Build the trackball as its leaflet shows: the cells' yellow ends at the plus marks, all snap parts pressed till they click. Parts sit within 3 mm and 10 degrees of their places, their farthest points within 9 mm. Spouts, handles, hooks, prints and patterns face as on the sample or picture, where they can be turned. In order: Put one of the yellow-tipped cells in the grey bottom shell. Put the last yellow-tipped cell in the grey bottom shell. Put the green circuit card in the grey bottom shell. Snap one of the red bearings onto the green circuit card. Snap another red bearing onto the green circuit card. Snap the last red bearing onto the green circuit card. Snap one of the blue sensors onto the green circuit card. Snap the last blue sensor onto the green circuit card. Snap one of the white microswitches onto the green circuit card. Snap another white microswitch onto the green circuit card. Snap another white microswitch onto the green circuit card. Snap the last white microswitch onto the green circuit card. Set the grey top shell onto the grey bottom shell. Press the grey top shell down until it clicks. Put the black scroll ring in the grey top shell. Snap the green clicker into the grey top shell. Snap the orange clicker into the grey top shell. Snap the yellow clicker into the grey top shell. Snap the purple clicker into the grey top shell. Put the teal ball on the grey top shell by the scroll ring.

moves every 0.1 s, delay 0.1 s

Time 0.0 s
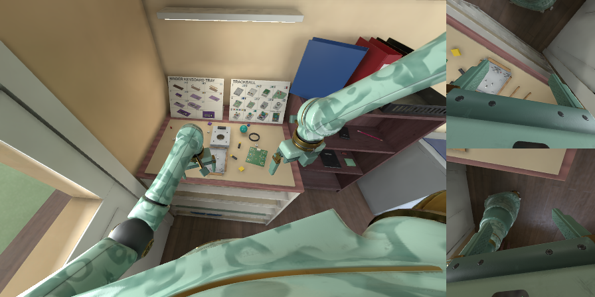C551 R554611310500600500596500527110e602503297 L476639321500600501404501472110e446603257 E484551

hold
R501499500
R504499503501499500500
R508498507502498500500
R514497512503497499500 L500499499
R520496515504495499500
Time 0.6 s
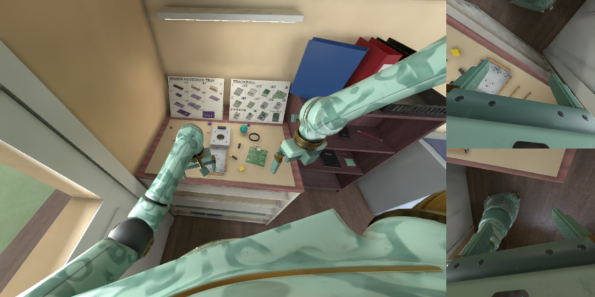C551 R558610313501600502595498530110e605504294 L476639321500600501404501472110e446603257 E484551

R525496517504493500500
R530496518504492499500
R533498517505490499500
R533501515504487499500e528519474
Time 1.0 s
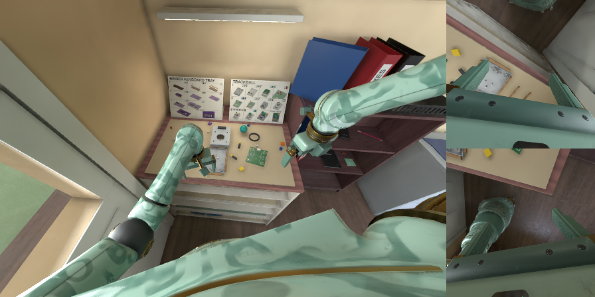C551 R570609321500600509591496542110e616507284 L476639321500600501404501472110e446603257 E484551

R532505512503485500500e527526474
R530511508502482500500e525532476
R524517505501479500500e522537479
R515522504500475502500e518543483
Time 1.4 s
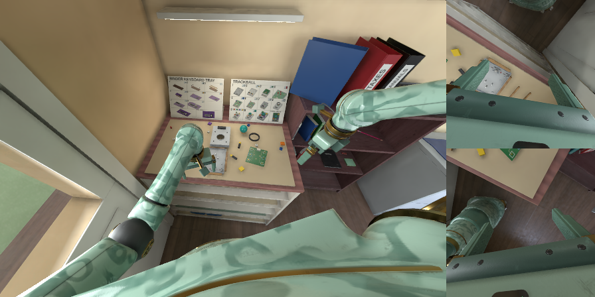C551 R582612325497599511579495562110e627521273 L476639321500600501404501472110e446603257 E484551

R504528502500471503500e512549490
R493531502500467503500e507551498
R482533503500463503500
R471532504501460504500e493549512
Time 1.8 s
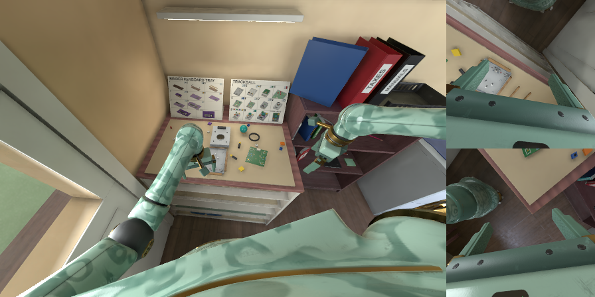C551 R582625326488599506542499591110e630544272 L476639321500600501404501472110e446603257 E484551

R463529505502457504500e486543520
R457524508504454503500e480537527
R454520509505452502500e475532531
R454515511506452500500e472524533
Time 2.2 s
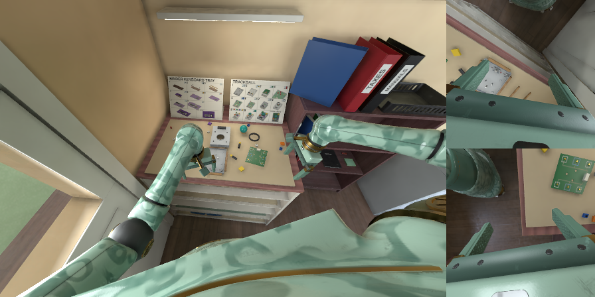C551 R563639329480598497467497594110e622561283 L476639321500600501404501472110e446603257 E484551

R456509512507453499500e470516534
R460505512507454498500e469510533
R465501513507457497500e470503531
R470498514507461496500e471497529
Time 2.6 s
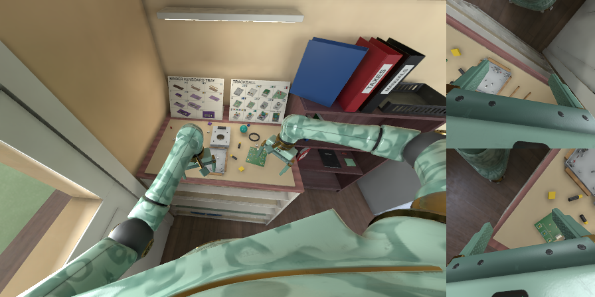C551 R545642335486599494414491550110e608566298 L476639321500600501404501472110e447603257 E484551

R475496513506465495500e473494525
R480494512506470495500e476493521
R485494512505475495500e480494516
R490495509504481495500e484493513
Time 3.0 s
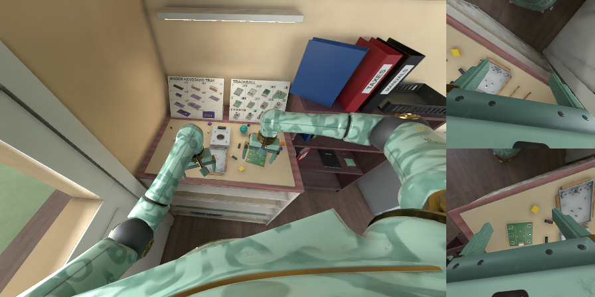C551 R536640340495600497400495508110e597563307 L476639321500600501404501472110e447603257 E484551

R493495507503487496500e489494509
R496497504502492498500e493497505
hold
hold
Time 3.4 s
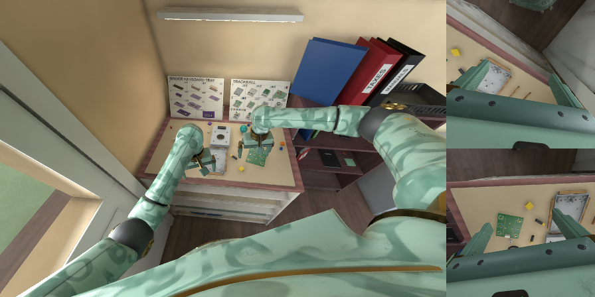C551 R534639343500600500401500489110e594561310 L476639321500600501404501472110e447603257 E484551

hold
R500499500
hold
hold
R500499499
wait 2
R500499500
B502499499
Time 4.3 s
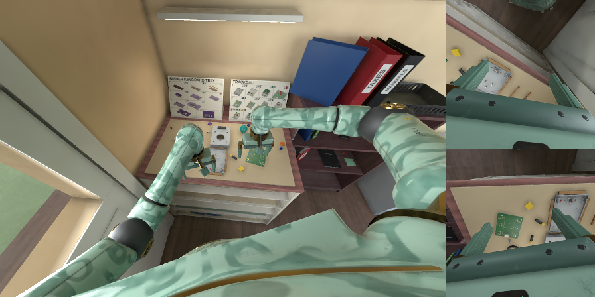C551 R534639343500600500401500490110e594561310 L476639321500600501404501472110e446603257 E484551

B506496497
B510494496
B513491494
B517488492
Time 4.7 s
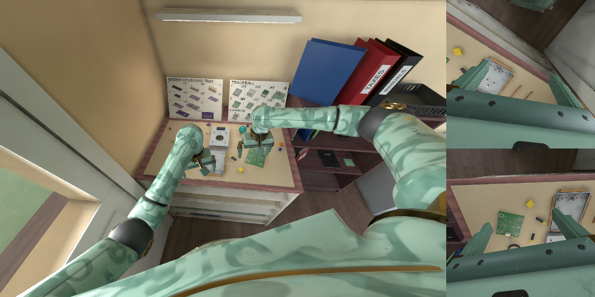C551 R534639343500600500401500490110e594561310 L476639321500600501404501472110e447603257 E484551

B521486491
B523485490
B525484488
B526483488
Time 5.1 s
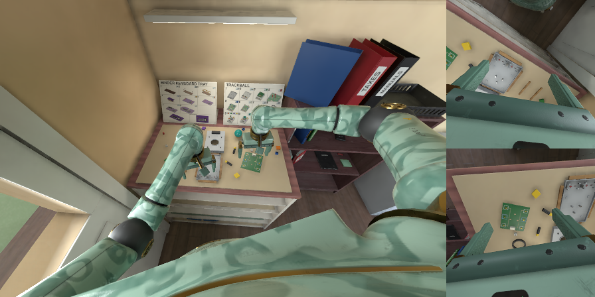C551 R534639343500600500401500490110e594561310 L476639321500600501404501472110e447603257 E484551

B527482488
B527482488
B526483488
B525484488
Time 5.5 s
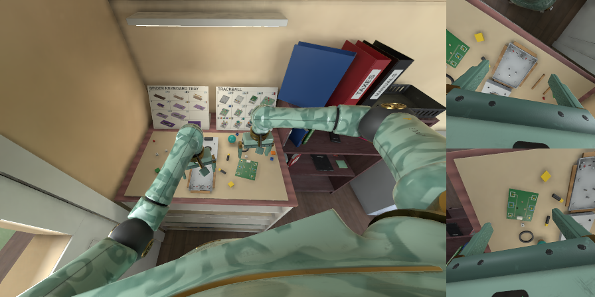C551 R534639343500600500401500490110e595561311 L476639321500600501404501472110e447603259 E484551

B523484489
B521486490
B518488492
B514491494
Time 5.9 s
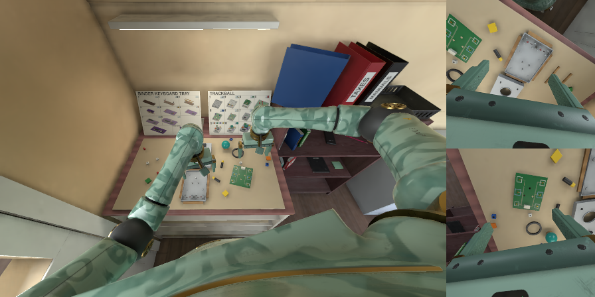C551 R534639343500600500401500490110e594561310 L476639321500600501404501472110e447603258 E484551

B510493495
B507496497
hold
hold
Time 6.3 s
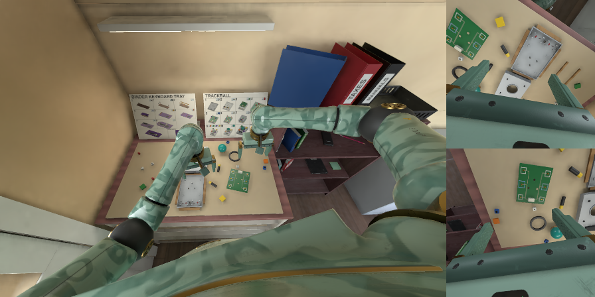C551 R534639343500600500401500490110e594561309 L476639321500600501404500472110e446603257 E484551

hold
hold
hold
hold
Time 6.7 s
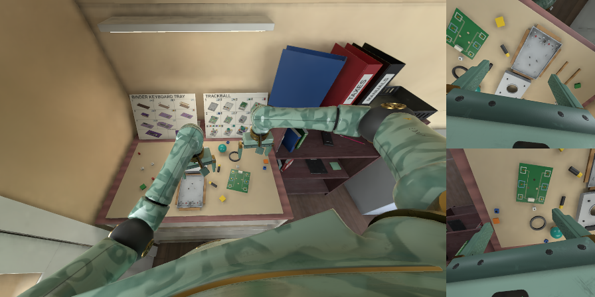C551 R534639343500600500401500490110e594561310 L476639321500600501404501472110e446603257 E484551

R500502500 L500502500
R500508499e501513498 L500508499e500509500
R500516499e502525498 L500516499e501518500
R500523500e501530498 L500523500e500523500
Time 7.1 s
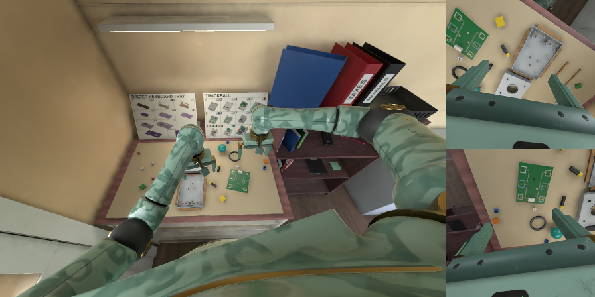C551 R534639343500600500401500490110e594564309 L476639321500600501404501472110e447605257 E484551

R500526501e500530498 L500526501e498522500
R500523500e500527499 L500524500e498521500
R500519499e501523500 L500519499e500521500
R500518499e501522500 L500518499e501521501
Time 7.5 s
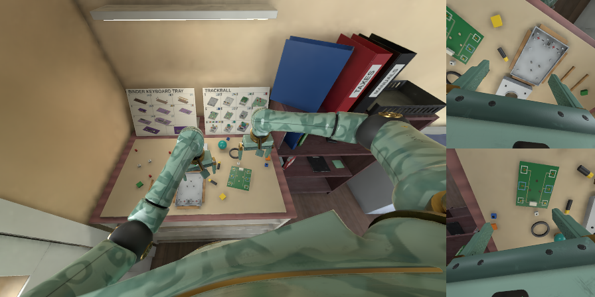C551 R534641342500600500401500490110e595567307 L476641320500600501404501472110e446605256 E484551

R500519499e501523500 L500519499e500521501
R500519500e501523500 L500519500e500521501
R500519500e501523500 L500518500e501521501
R500514500e502521500 L500514500e503521501
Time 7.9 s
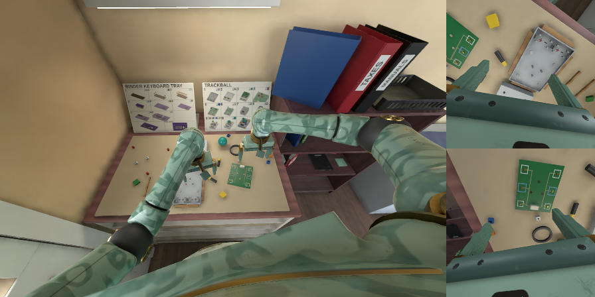C551 R535641340500600500401500490110e596568306 L477641318500600501404501472110e447604254 E484551

R500506500e502515500 L500507499e504515501
hold
hold
hold
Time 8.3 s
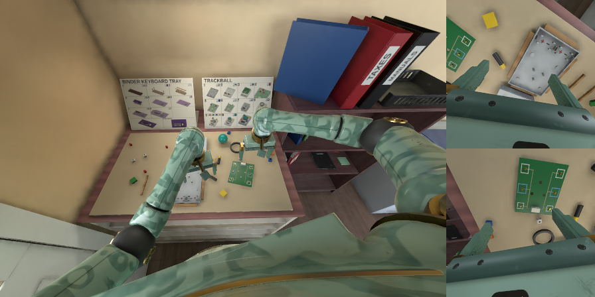C551 R535638339500600500401500490110e596567305 L477639318500600501404501472110e448605254 E484551

L500500500
hold
hold
Re501502501 Le502504500
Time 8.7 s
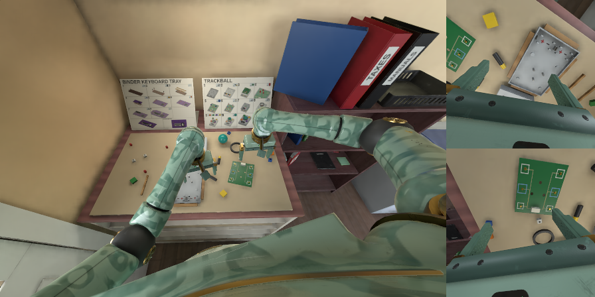C551 R535639339500600500401500490110e596568305 L477639318500600501404501472110e448605254 E484551

hold
hold
hold
hold
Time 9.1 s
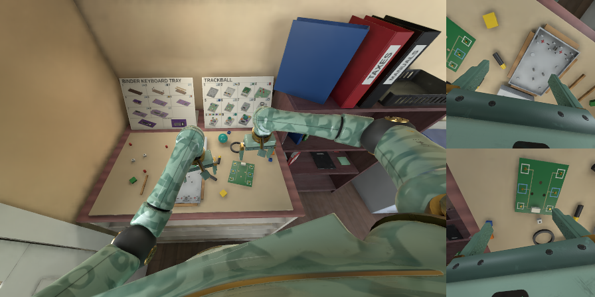C551 R535638339500600500401500490110e597567305 L477638317501600501404501472110e449605254 E484551

Le496501502
Le481498508
L499500500e468492514
Le463486517
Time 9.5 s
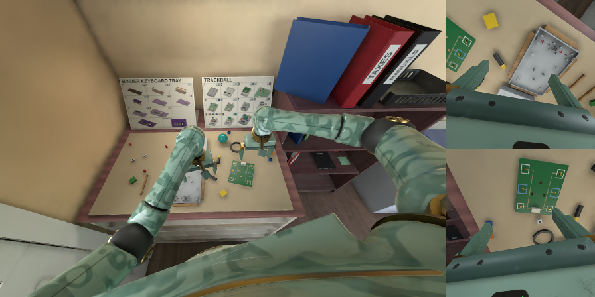C551 R535637339500600500401500490110e597567305 L477637317500600501404500472110e441603257 E484551

L498499499e464482519
Le467479519
L499500500e470476519
L499500500500499499500e474474519
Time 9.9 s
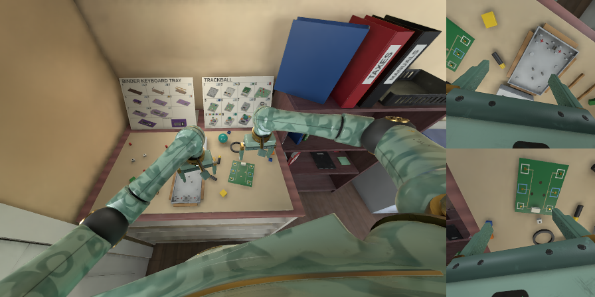C551 R535637339500600500401500490110e597567305 L477637317500600501404500473110e427594265 E484551

L499499500e477471519
Le485476515
hold
L500499499499500500500
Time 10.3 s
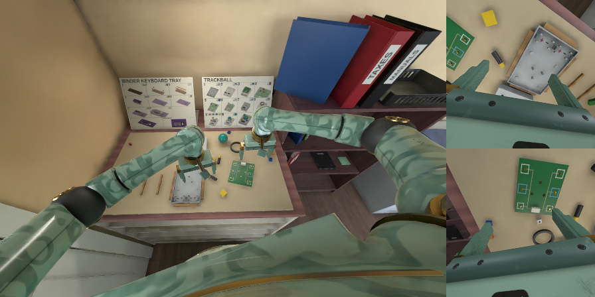C551 R535637339500600500401500490110e597567305 L477637317500600501404501473110e420585271 E484551

L500500499
hold
hold
R500499499 L500499500
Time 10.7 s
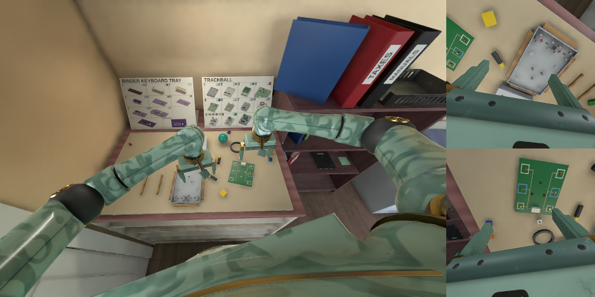C551 R535637339500600500401500490110e597567305 L477637317500600501404500473110e420585271 E484551

hold
Re501503501 Le498502502
R500499500
Re502504502 Le497505503
Re502505502 L500498500e496506504
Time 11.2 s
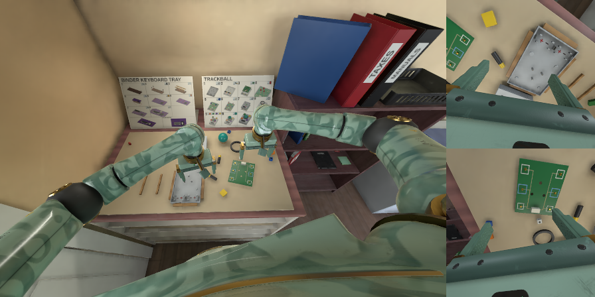C551 R535635339500600500401500490110e597566305 L477635317500600501404500473110e420584271 E484551

Re503507502 Le496506505
Re503506502 Le496505505
Re503507503 Le496506506
R500499499e503508503 Le495507507
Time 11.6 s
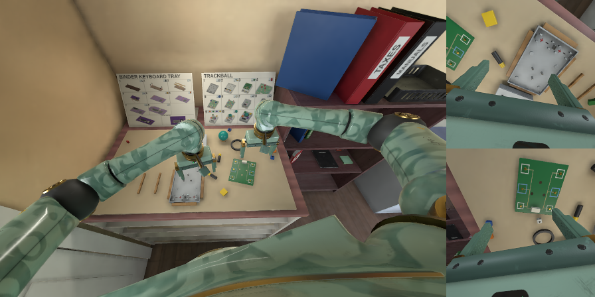C551 R535628337500600500401500490110e599562305 L477628315500600501404500473110e419580272 E484551

Re503508503 L500499500e495507508
Re503509504 Le495507508
Re503509504 Le495507509
Re503510504 Le495507510
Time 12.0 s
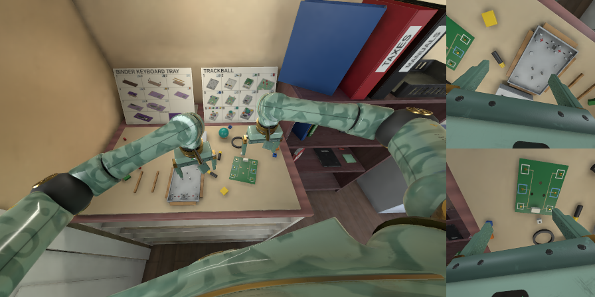C551 R536621335500600500401500490110e601559305 L478621314500600501404500473110e417576274 E484551

Re503511504 Le495507510
R500499499e503510505 L501498500e495506510
Re503510505 Le495505511
Re502511505 Le495505511
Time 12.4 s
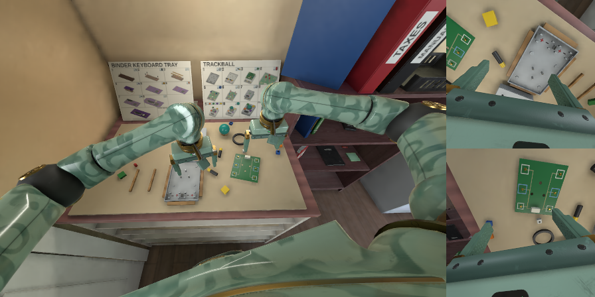C551 R537612333500600500401500490110e603555304 L479612311500600501404501473110e416570276 E484551

Re502510505 L500499500500499500500e495504511
Re502510505 Le495504510
R501500499e502510505 L500500499e495504510
Re502510505 Le496503511
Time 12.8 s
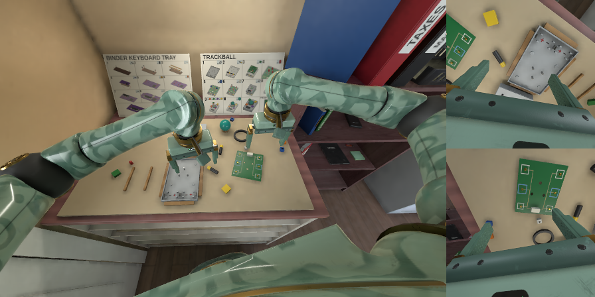C551 R538603329500600500401500490110e605551303 L480603308500600501404501472110e414563278 E484551

Re501511506 Le496503511
Re501511506 Le496503511
Re501510506 L500499500e497503511
Re501510506 Le497503510
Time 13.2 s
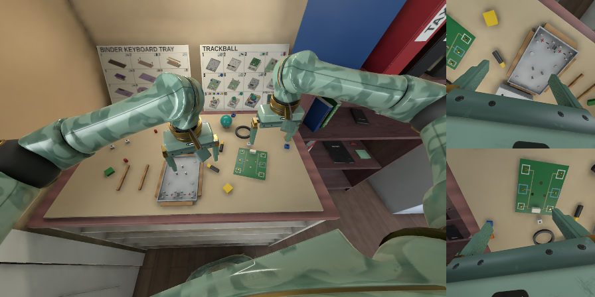C551 R539593325500600500400500490110e607545301 L481593304500600501404500472110e414555278 E484551

R500500499e500510506 L501499499e497502510
Re500510506 Le497502510
Re500510506 Le498503509
R501500500e500510506 Le498503508
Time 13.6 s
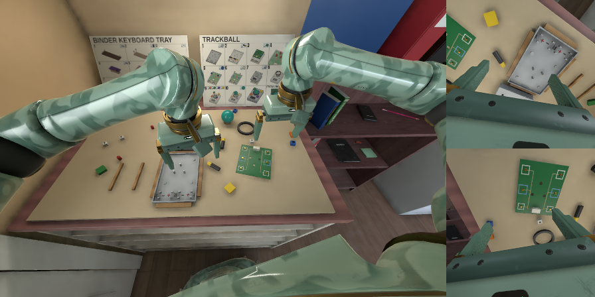C551 R540584321500600500400500490110e608541300 L482584300500600501404500472110e414546279 E484551

Re500509506 Le498502508
R500500499e499509506 Le498503508
Re499508505 Le498502507
R500500499e499506504 Le499502505
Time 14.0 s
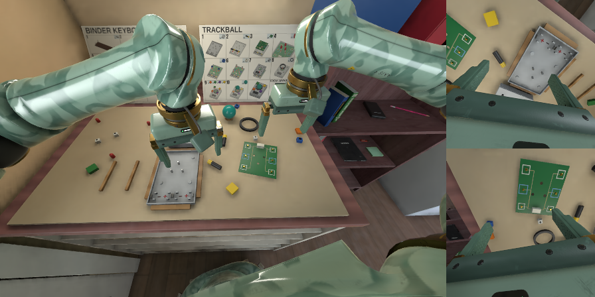C551 R541575317500600500400500490110e609536298 L483575295500600501404500472110e414538278 E484551

Re499505504 L501500500e499502504
R500501499e499505503 Le499502504
Re499504503 Le499502503
Re499503502 Le499501502
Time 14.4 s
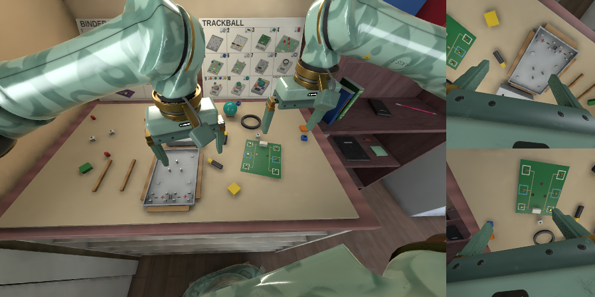C551 R542570315500600500401500490110e610533297 L484571293500600501404500472110e415534277 E484551

L500500499
Re499502502 Le499502501
hold
hold
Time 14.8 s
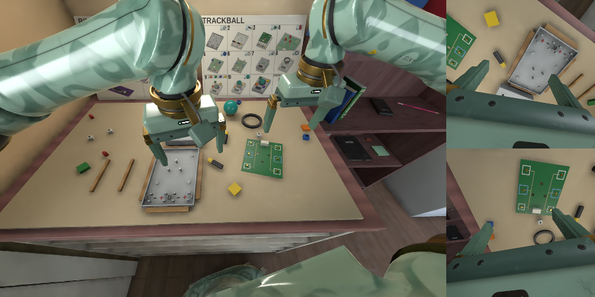C551 R542569314500600500400500490110e610532297 L484569292500600501404500472110e415533277 E484551

hold
hold
hold
L497500503500501499460
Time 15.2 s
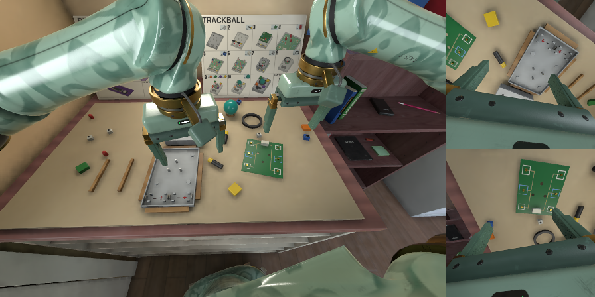C551 R542569314500600500400500490110e610532297 L484570293500600501404500472105e415533277 E484551

R500500499500499500460 L493500508500503499460e494499498
R496501498500498499460 L484500518500506500460e491503497
R490502497500495499460 L475500528500509500460e489508496
R476505494500487500460 L468500535500511500472e486506494
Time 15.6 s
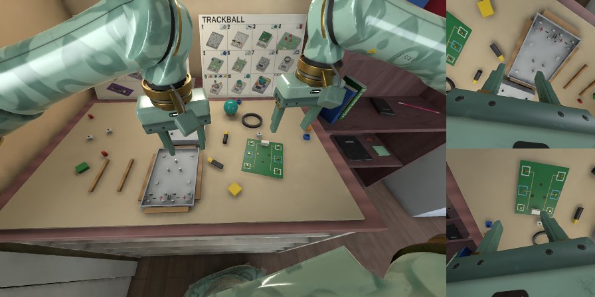C551 R540570313500600500401500486052e608532298 L477569300501600500402501481030e411535276 E484551

R462509490500480500475 L465500538500512500500e488505495
R453512488500476500500 L464500540500512499500e491503496
R449513487499473500500 L464501541500513499500
R448514486499472500500 L465504540501513500500
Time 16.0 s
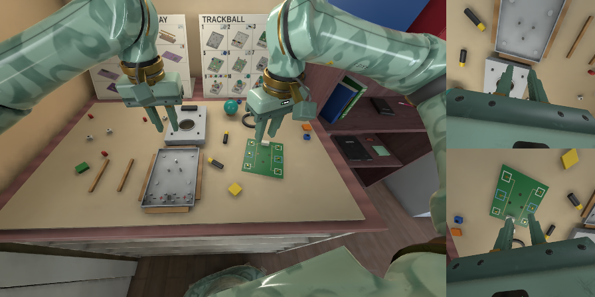C551 R518575308501600499415501448027e590536309 L460570320502600499400502502027e408536274 E484551

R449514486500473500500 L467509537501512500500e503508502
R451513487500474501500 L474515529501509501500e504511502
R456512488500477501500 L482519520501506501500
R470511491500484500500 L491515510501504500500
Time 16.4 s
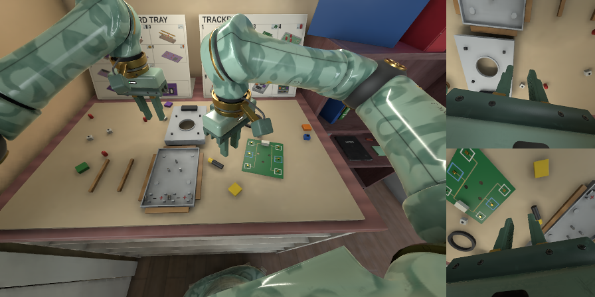C551 R498581302502600499439500421027e568542315 L450577332501600498401502514027e410542275 E484551

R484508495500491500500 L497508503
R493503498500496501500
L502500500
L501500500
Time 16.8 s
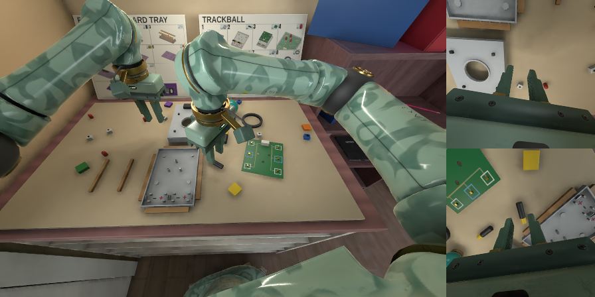C551 R495583302501600499444500417027e563545315 L450578332501600499401501515027e410544275 E484551

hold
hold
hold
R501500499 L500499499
